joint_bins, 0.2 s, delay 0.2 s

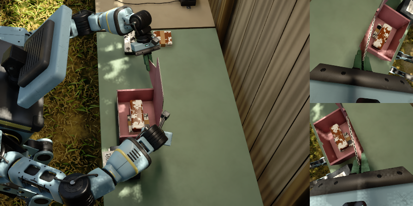R joints 145 39 -107 81 -53 60 -38, 637 -157 160, 19 53 -83, 95 -31 1, 3. L joints 114 34 -53 78 -88 92 -32, 640 175 168, 17 -50 -85, -95 -30 -1, 2. Torso joints 302. Base. Camera 439 -970 1541, 12 57 -81, 99 -12 6

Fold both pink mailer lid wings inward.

141 130 115 149 108 110 177 7 127 133 125 149 114 123 169 7 128 128 128 128
